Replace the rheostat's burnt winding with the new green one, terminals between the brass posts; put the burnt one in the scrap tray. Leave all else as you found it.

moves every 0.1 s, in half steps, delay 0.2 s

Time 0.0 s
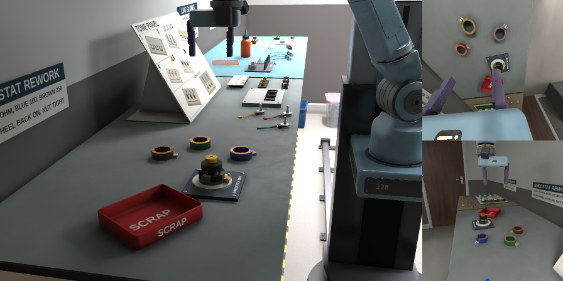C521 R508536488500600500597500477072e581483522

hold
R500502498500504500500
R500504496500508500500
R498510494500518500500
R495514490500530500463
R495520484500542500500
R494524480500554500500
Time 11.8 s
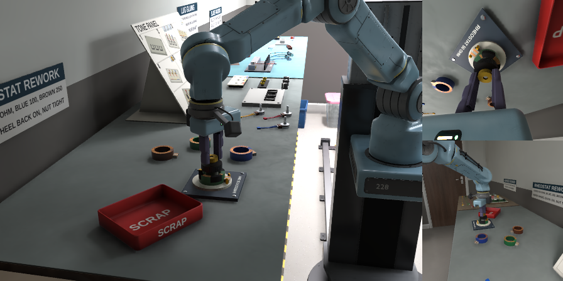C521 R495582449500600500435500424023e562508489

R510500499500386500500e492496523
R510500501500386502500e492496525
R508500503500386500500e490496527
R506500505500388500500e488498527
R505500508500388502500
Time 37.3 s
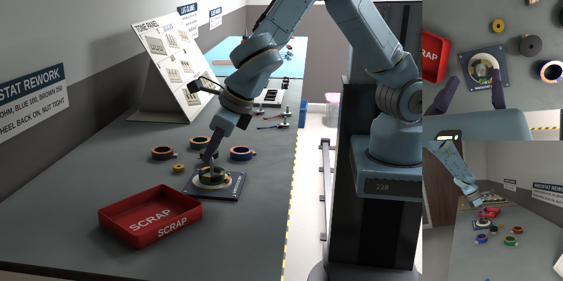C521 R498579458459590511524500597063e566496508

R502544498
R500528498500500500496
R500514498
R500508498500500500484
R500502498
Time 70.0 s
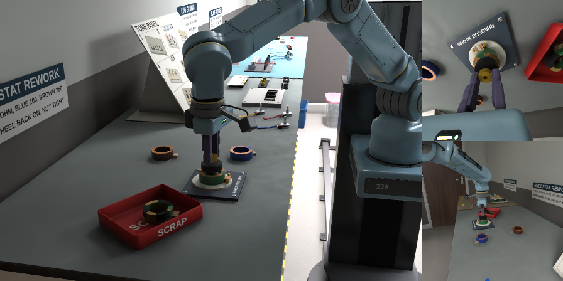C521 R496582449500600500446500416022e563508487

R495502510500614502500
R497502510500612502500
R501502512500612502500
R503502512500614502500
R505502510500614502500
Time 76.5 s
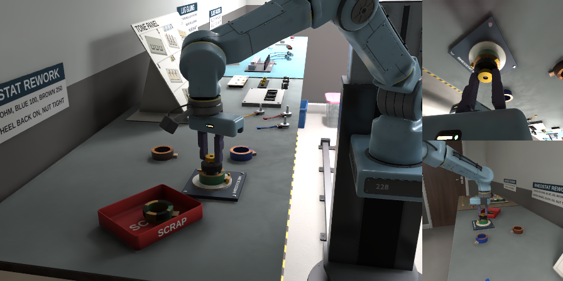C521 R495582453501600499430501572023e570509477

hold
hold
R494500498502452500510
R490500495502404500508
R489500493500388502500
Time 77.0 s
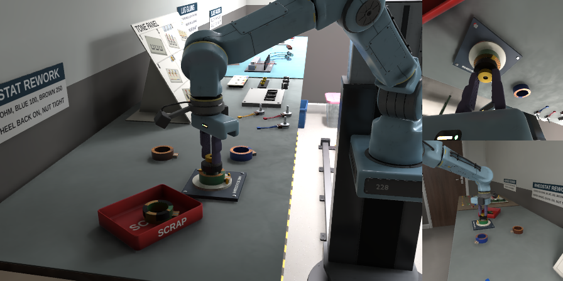C521 R495582453500600500439501579023e569509477

R495500488500386500500
R497500486502386500500
R501502484502386500500
R505500486500384500500
R507500487500386500500e486494525
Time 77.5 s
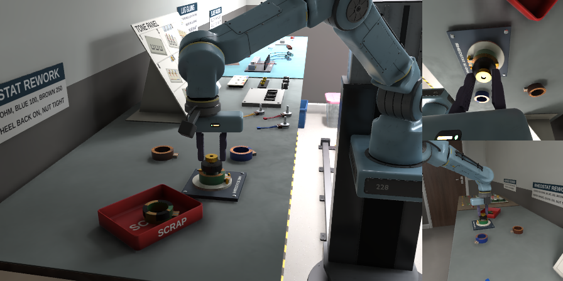C521 R493582451500600500400500498032e566509482

R509500491500386500500
R511500493500386500500
R514500495500388500500
R514500497502386500500
R514500499502386500500
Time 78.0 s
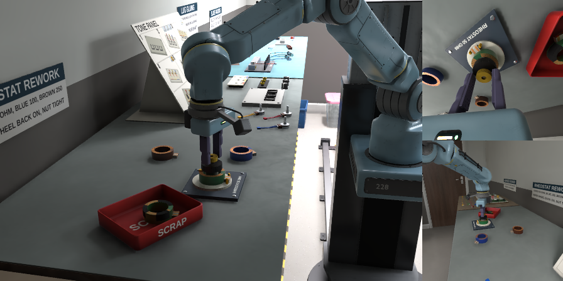C521 R496582448500600500454500411032e562508488

R514500503500388498500
R512500505500388498500
R511500509500386500500e489494535
R511500509500386500500e489494535
R507498513500388500500e489496533
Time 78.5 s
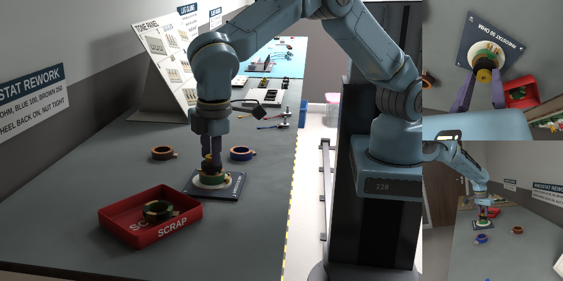C521 R499582448500600500564500423032e560506497

R505500514500390500500e488498531
R501500514500394500500e488502529
R499500514500392500500e486504529
R495500512500394500500
R493500513500394500500
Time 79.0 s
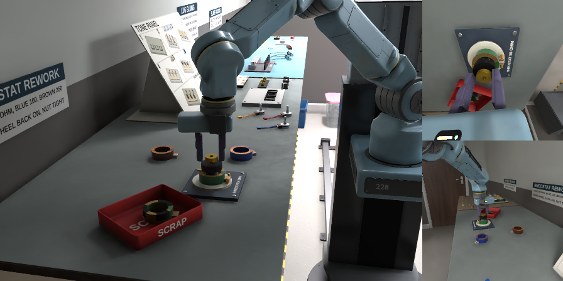C521 R501582451500600500600500505032e557505503

R491502509500396500500
R489502507500398500500
R489500507500408500497
R494498502500444500500
R498500496500492500486
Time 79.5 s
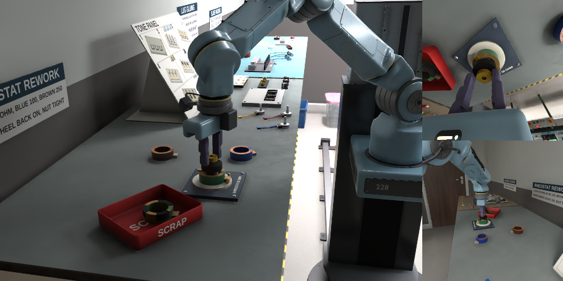C521 R499582454500600500552500586032e553508509

R504502494500546500500
R508502495500586500500e509492489
R507502493500602500500
R507502491500604500492
R505502490500606500500
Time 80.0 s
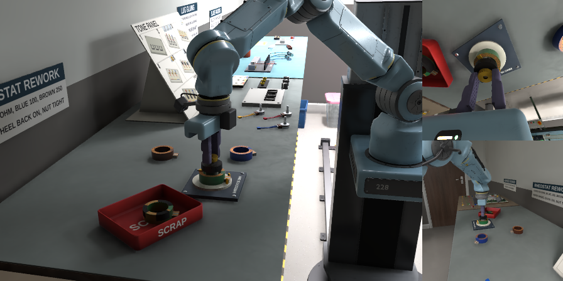C521 R499582453500600500559500581024e554508509

R503502490500606500500
R501502488500608500500
R499502488500610500500
R497502488500610500500e510500477
R495502490500608500500
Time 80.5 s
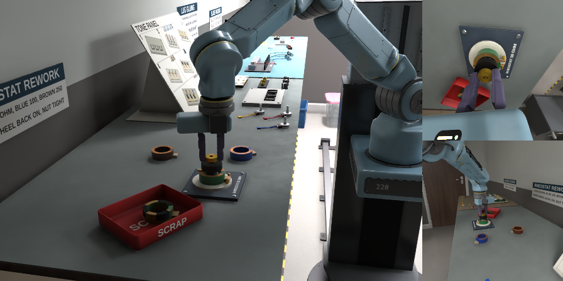C521 R500582451500600500600500496023e558506502

R493502491500610502500
R491502493500610502500
R490502495500614502500
R488502497500614502500
R488502499500616500500
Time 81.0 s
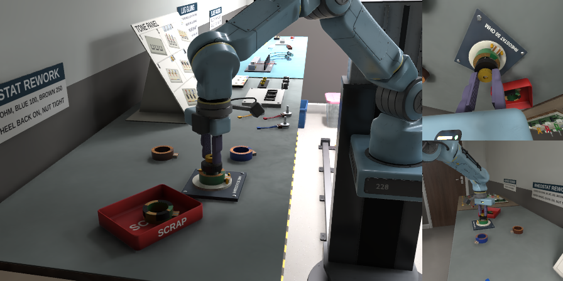C521 R498582448500600500539500408023e561506493

R488502503500614500500e506508479
R488502505500614502500e507506481
R491502507500616502500
R491502509500616500500
R493502511500614500500
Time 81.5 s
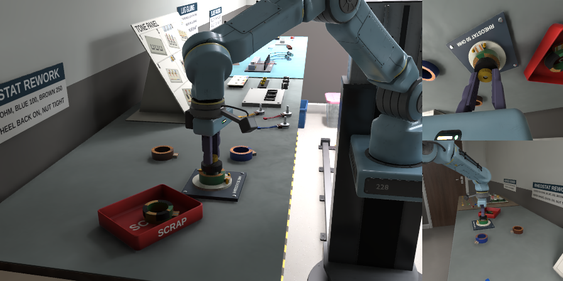C521 R496582449500600500438500422023e563508487

R495502510500614502500
R499502510500612502500
R501502512500614502500
R503502510500614502500
R505502510500612502500e518500480
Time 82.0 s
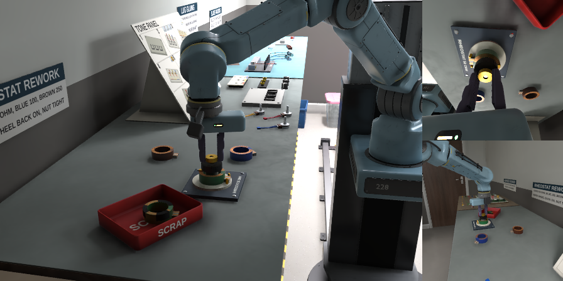C521 R494582451500600500400500507023e566509482

R507502507500598502500
R504502504500556502500
hold
hold
R494502498500452500510
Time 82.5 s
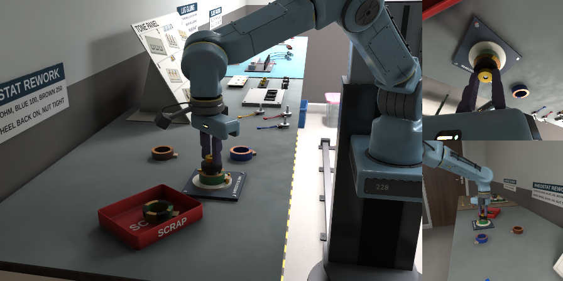C521 R495582453500600500442500581023e570509477

R488502495500406500508
R487502491500388502500
R489502489500384502500
R493502487500384502500
R499502486500384500500
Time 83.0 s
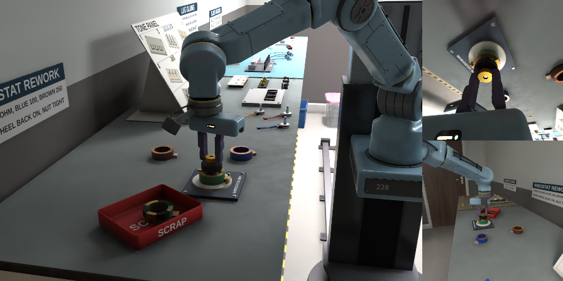C521 R495582452501600500408501540023e567509480

R505498488500386500500
R505498488500386500500e486496525
R509498489500386500500e486494525
R511500491500386500500e490494523
R514500495500386500500e494492523
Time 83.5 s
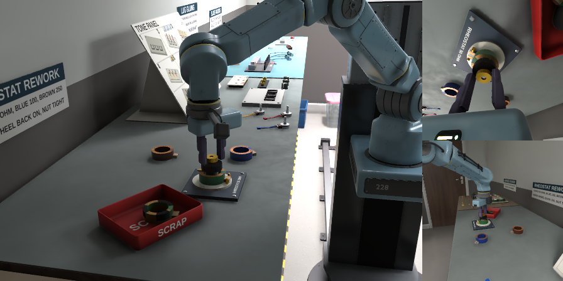C521 R494582449500600500421500438031e563509486

R514500497502388500500e494492525
R514500501502388500500
R514500503500386500500
R512500505500386500500
R513500507500386500500
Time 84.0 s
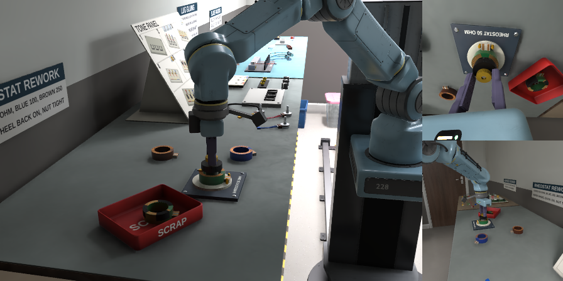C521 R498582448500600500526500403031e561506494

R511500511500386500500
R507498513500390500500
R503500514500392500500
R501502512500392500500e483504534
R499502514500392500500
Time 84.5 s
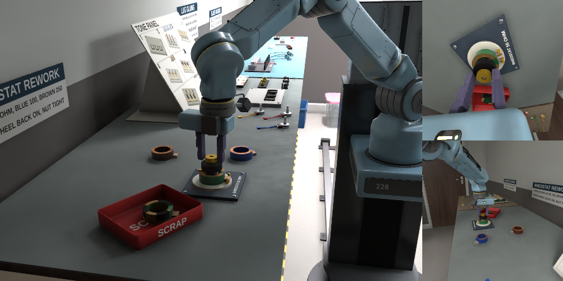C521 R501582450500600500597500475031e558505502

R495500514500392500500
R493498513500394500500
R491500509500396500500
R489500507500398500500
R488500505500410500497
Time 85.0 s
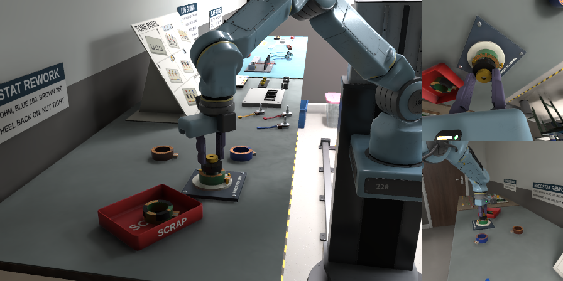C521 R500582453500600500580500560031e555506508

R492500503500446500500
R498502498500492500486
R504502494500544500500e504500494
R507500493500584500500
R509500493500602500500
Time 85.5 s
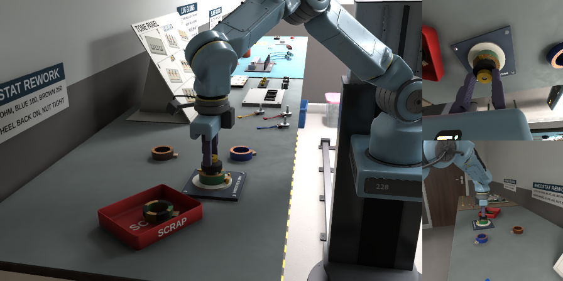C521 R498582454500600500532500595030e552509511

R507500491500606500500
R505500490500606500493
R503500490500606500504
R503500488500608500500e512496477
R499500488500610500500e510498477
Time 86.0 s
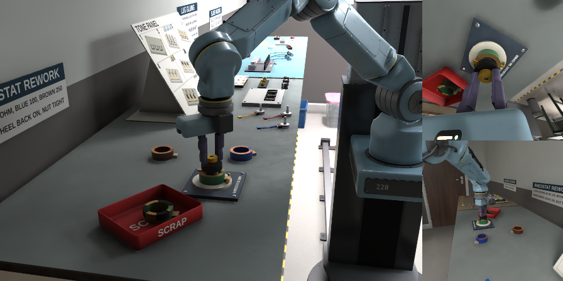C521 R500582452500600500594500535023e556506505

R497500488500610500500e510500475
R495500488500608500500
R493500491498608500500
R491500493500610502500
R490500495500612500500
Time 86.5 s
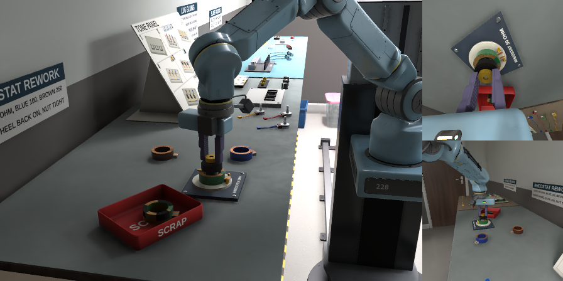C521 R500582449500600500579500438023e559506498

R488500497500614500500
R488500499500614500500
R486500501500616502500
R488500503500614502500e507506481
R489500507500612500500
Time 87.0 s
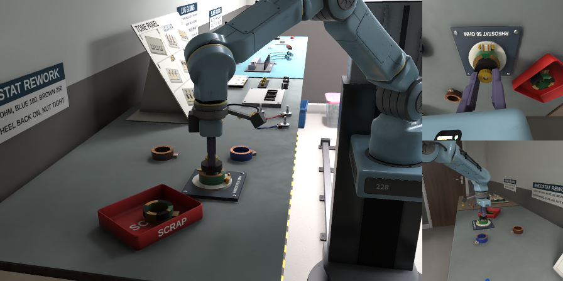C521 R497582448500600500475500403023e563507489

R491500509500614500500
R493500511500614502500
R495500510500614502500
R497500512500614502500
R499500512500614502500
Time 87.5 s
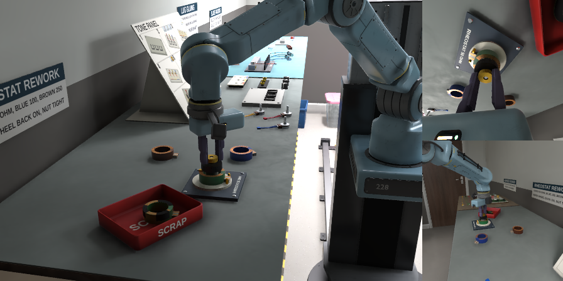C521 R495582450500600500403500475023e565509483

R503500512500614502500
R505500510500612502500
R507500509500600502500e517498483
R504500506500558502500
hold
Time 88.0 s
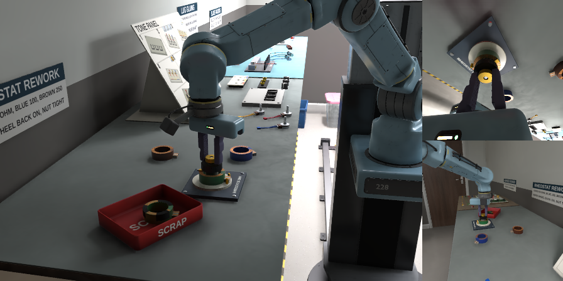C521 R495582453501600500430500571023e570509477

hold
R494500498500452500510
R488500497500404500509
R489500493500386500500
R495500486500388500500
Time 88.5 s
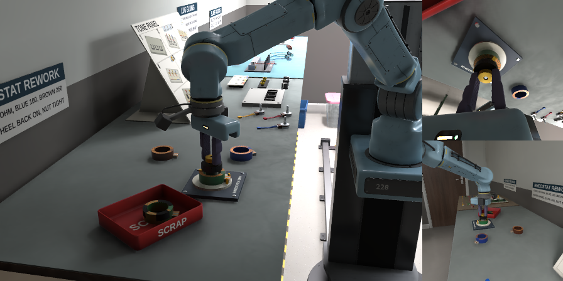C521 R495582453501600500425501566027e568509479

R499500484500386500500
R501500486500386500500
R505500486500384500500
R507500487500388500500
R509500489500388500500
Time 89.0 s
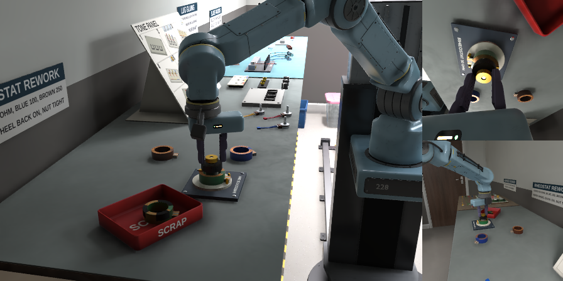C521 R494582450500600500403500476032e564509484

R511500493502386500500e488494527
R514500495502386500500
R514500497500386500500
R514500499500386500500
R514500503500386500500
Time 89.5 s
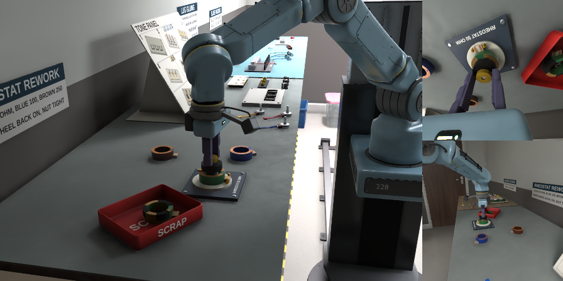C521 R497582447500600500484500401032e561507491

R515500507500388500500
R511498509500388500500
R507498509500400500497
R502500506500442500500
R498502502500496500486
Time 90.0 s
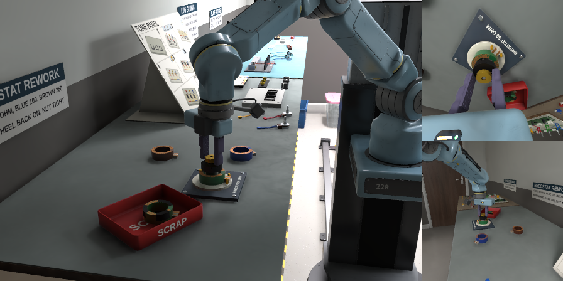C521 R500582448500600500571500430032e560505497

R494500496500554500500
R491500493500596500500e504506480
R490500495500614500500
R488500497500614500492
R488500499500614500500
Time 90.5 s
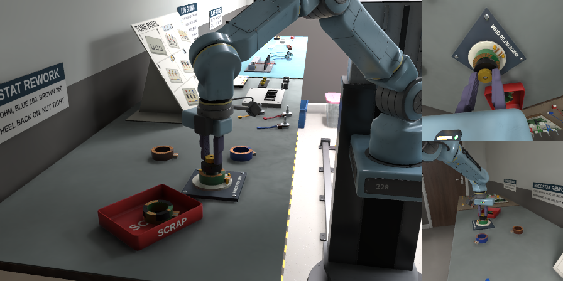C521 R499582448500600500554500416024e560506495

R500500500500500500500
hold
hold
hold
hold
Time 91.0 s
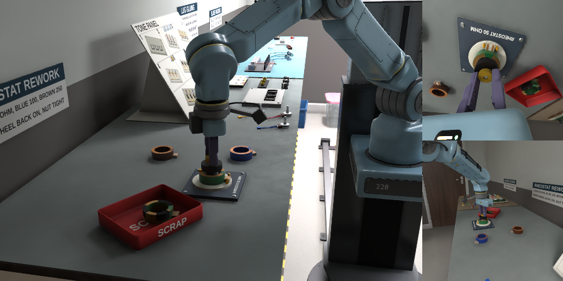C521 R498582448500600500524500403022e561506493

R500500500500502500490
R500500498500512500500
R498500498500526500500
R498500498500532500500
R498500498500532500500
R498500498500532500500
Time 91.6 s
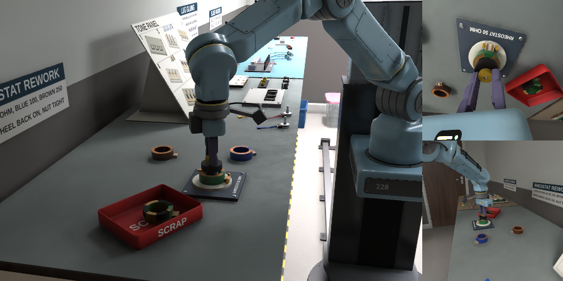C521 R498582448500600500515500401022e561507493

R498500498500532500500
R498500498500534500500
R502500500500492500500
hold
hold
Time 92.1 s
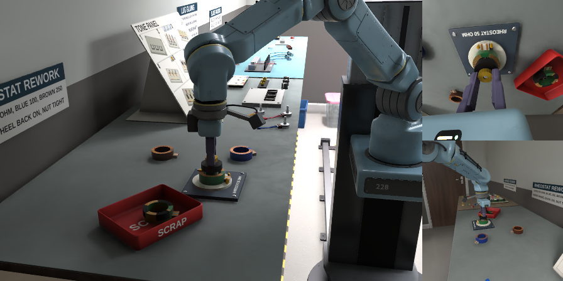C521 R497582448500600500488500401023e562507490

hold
hold
R500500500500514500500
R498500500500526498504
R498500500500520498500
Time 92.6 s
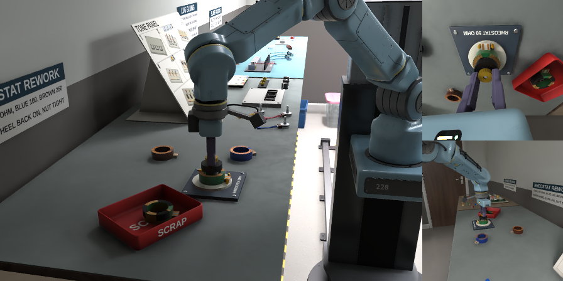C521 R497582448500600500495500400022e562507491

R500500500500508500510
hold
hold
hold
hold
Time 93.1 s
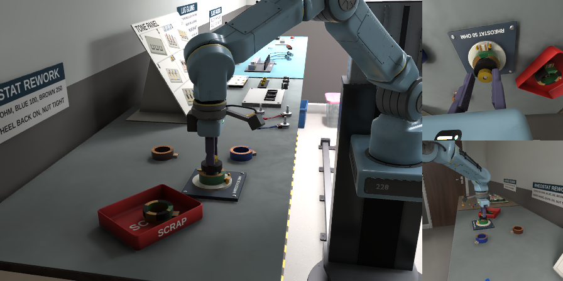C521 R497582448500600500484500401033e562507490

R500494498
R498486496
R500470496
R500456498500500500539
R500440500
R500430500
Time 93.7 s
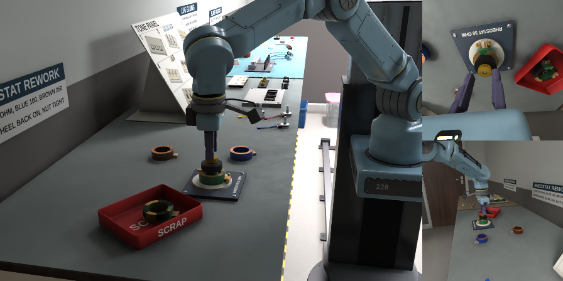C521 R497578447500600500484500401033e563507490

R500434500
R500448500
R498464500
R500478500
R500490500
